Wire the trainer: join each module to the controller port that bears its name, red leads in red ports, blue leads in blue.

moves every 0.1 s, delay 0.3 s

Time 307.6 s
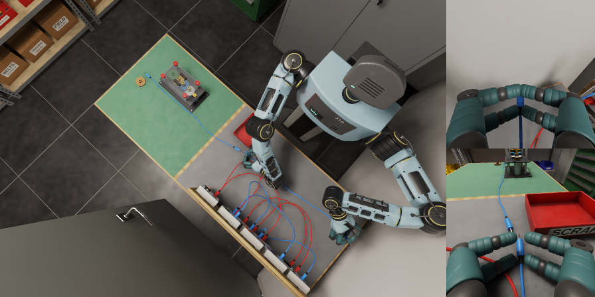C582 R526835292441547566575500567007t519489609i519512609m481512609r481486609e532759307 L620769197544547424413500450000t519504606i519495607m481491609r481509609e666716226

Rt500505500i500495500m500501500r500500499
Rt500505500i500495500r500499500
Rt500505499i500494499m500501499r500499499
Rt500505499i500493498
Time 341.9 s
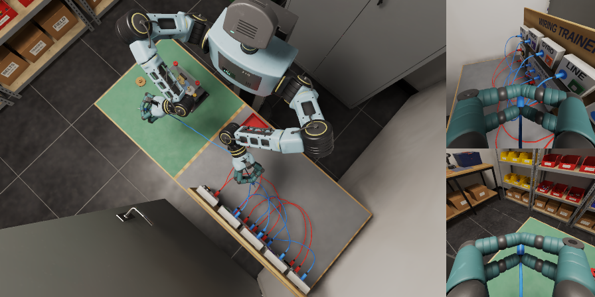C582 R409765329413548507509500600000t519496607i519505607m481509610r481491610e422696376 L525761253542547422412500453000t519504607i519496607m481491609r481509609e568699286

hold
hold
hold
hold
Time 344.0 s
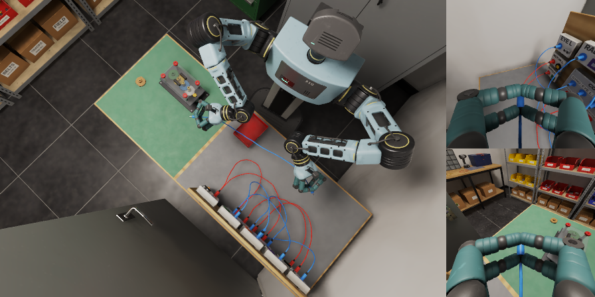C582 R466761320412547504505500600000t519496607i519505607m481509610r481491610e478695373 L584761246541547422412500453000t519504607i519496607m481491609r481509609e626698278

hold
hold
R501499501
hold
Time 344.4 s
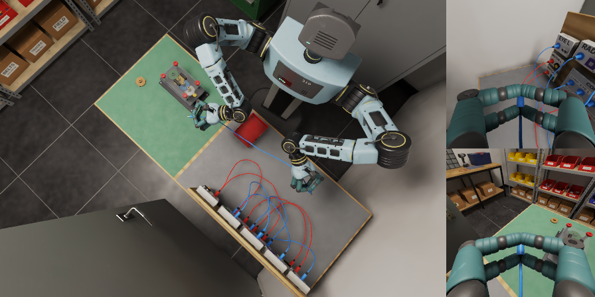C582 R464762320412548504505500600000t519496607i519505607m481509610r481491610e478695373 L582761246541547422412500453000t519504607i519496607m481491609r481509609e626698278

hold
hold
hold
hold
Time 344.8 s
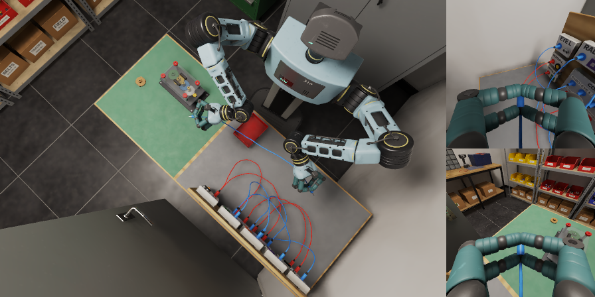C582 R465761320412547504505500600000t519496607i519505607m481509610r481491610e478695373 L583761246541547422412500453000t519504607i519496607m481491609r481509609e626698278

hold
hold
hold
R504500495500498500500 L496502499500504500500
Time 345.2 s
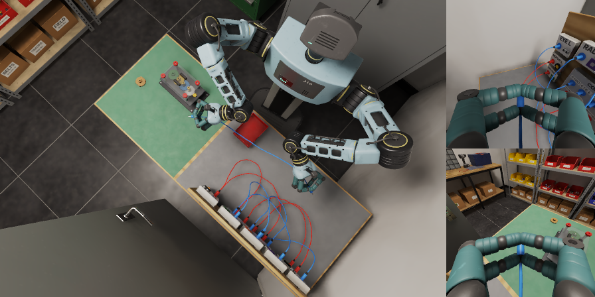C582 R465761320412547504505500600000t519496607i519505607m481509610r481491610e478695373 L583761246541547422412500453000t519504607i519496607m481491609r481509609e626698278

R508500488500495500500 L491504498500508500500
R513501479500491500500 L484508496500514500500
R517501472500488500500 L478510494500518500500
R519501467500486500500 L474512492500522500500
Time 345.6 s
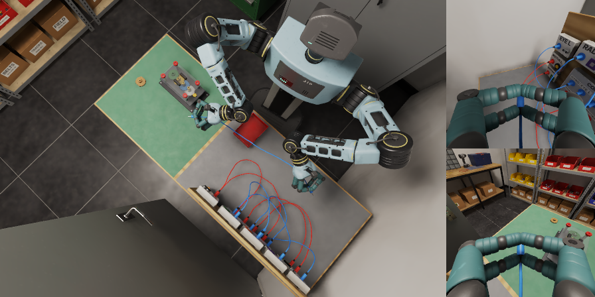C582 R465761319412547504504500600000t519496607i519505607m481509610r481491610e479695373 L582761246541547422411500454000t519504607i519496607m481491609r481509609e626698278

R521501464500485500500 L471513492500524500500
R522502462499484500500 L470514492500525500500
R523502462499484500500 L470514492500525501500e508515490
R523502462499484500500 L470514492500525501500e511517489
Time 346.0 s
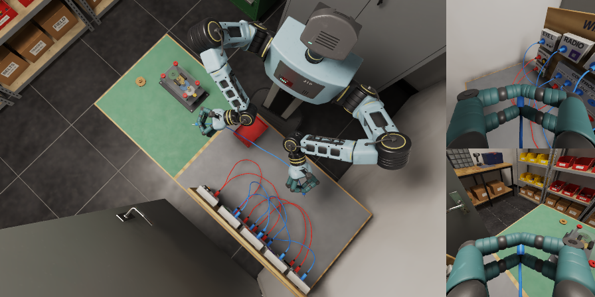C582 R470762310412547493492499600000t519496607i519505607m481509610r481491610e481695368 L575765243526547415404500471000t519504607i519496607m481491609r481509609e625699277

R523501463500483500500 L470514493500525501500
R523501462500483500500 L470514493500525500500
R522501463499483500500 L469513493500526500500
R522502463499484500500e511503485 L469513494500526500500
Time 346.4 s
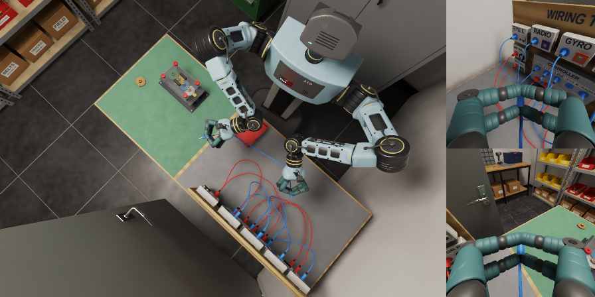C582 R477763297415547478475500597000t519496607i519505607m481509610r481491610e485696361 L564770240501547412400500499000t519504607i519496607m481491609r481509609e627703275

R523502463499484500500 L470514494500526501500
R523501462500483500500 L470515493500525501500
R524501460500483500500 L470518491500524501500
R525502458499482500500 L470524487500522500500
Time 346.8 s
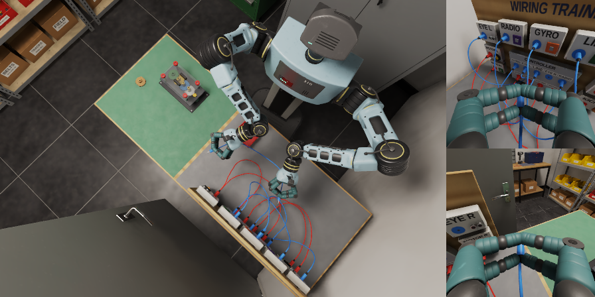C582 R485763283420547462457500590000t519496607i519505607m481509610r481491610e488698356 L553774237475547415404501528000t519504607i519496607m481491609r481509609e629706273

R524504456499481499500 L470531483500520500500
R520510456499482499500 L471539478500516500500
R513516458499485500500 L472544476500512500500
R501522464499489500500 L474543476
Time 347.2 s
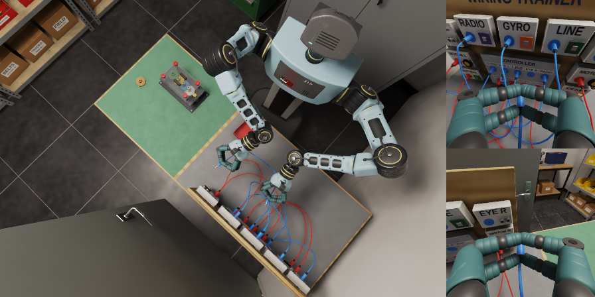C582 R494764269429547448441499580000t519496607i519505607m481509610r481491610e492700350 L542781234453547425415500553000t519504607i519496607m481491609r481509609e630711270

R492526471 L477539477500504500500
R487523479500496500500 L481529481
R486517485 L485519485
R489509491 L490509490
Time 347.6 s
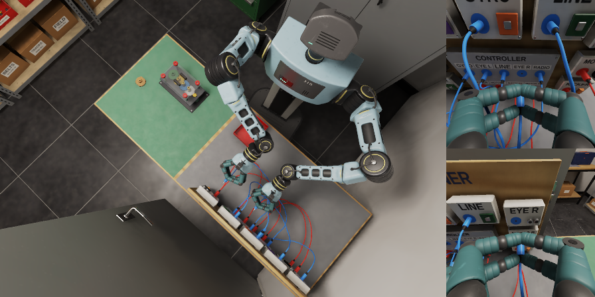C582 R499769254439547436427500569000t519496607i519505607m481509610r481491610e494706344 L532795225443547433424500565000t519504607i519496607m481491609r481509609e623721266

R493503495 L494504494500500501500
hold
R499500500
hold
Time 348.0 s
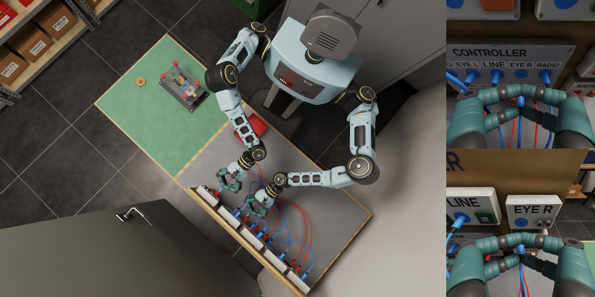C582 R495776247441547434425500566000t519496607i519505607m481509610r481491610e494712341 L526803219441547434425500567000t519504607i519496607m481491609r481509609e617728265

hold
hold
hold
R496498498 L496498497500500499500
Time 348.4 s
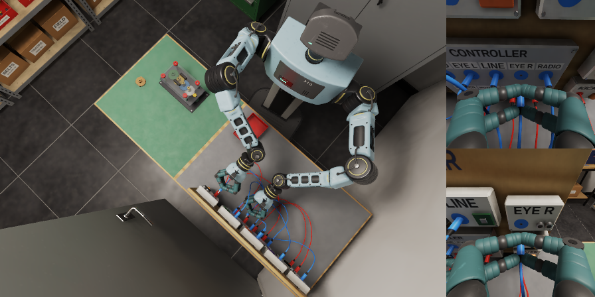C582 R494776246441547434425500566000t519496607i519505607m481509610r481491610e494712341 L525803218441547434426500567000t519504607i519496607m481491609r481509609e616729265

R493498495499500500500 L493498494501500499500
R491498493 L490498492
R491499493 L491498493
R493499494 L492498494
R494499495 L494499494
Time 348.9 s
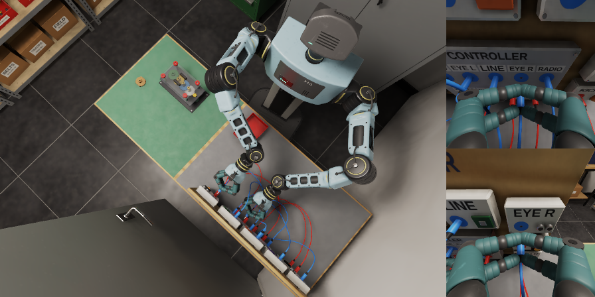C582 R493776245441547434425500566000t519496607i519505607m481509610r481491610e494713341 L524803217441548435425500567000t519504607i519496607m481491609r481509609e615728265

R494499495 L494499495
R493500495 L494500494
R492500494 L494500494
R491500493 L493500493
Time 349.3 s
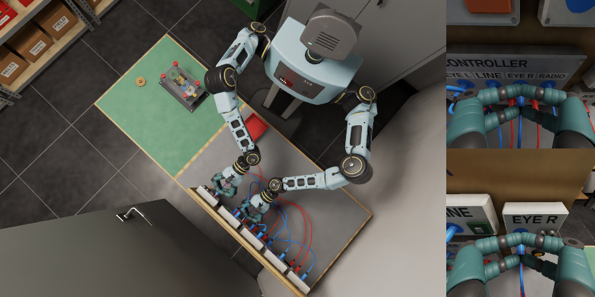C582 R490776242441547434425500566000t519496607i519505607m481509610r481491610e494714340 L521803214441548435425500567000t519504607i519496607m481491609r481509609e612729266

R489501491 L491500491
R489501491 L491501490
R488501491 L491500490
R488502490 L490501489
